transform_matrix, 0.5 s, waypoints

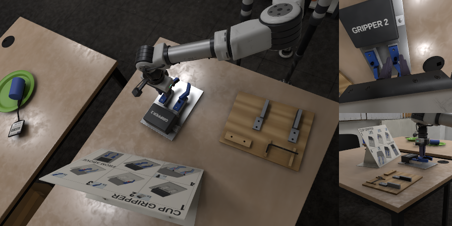R 680 -401 70, 0 0 -100, -31 -95 0, 20. Camera 1023 -122 821, -32 -28 -90, -25 94 -21
matrix: 0.950 -0.313 -0.001 0.680 -0.313 -0.950 -0.001 -0.401 0.000 0.001 -1.000 0.070; gripper: 0.020

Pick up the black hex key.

matrix: 0.989 -0.002 0.148 0.700 -0.003 -1.000 0.007 -0.322 0.148 -0.007 -0.989 0.103; gripper: 0.024
